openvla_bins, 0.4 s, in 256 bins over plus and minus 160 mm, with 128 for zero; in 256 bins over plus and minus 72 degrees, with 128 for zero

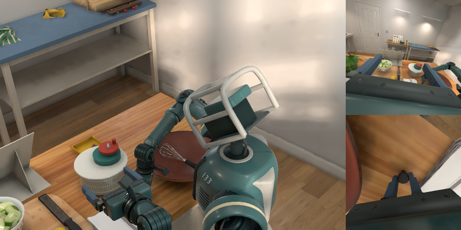R -102 319 1915, 4 83 55, -9 55 -83, 28. L -165 166 1181, -60 -35 72, 80 -32 51, 110. Base. Camera 1345, -5 -84 -55

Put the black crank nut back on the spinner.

115 88 113 128 131 129 0 128 128 128 128 128 128 255 128 128 128
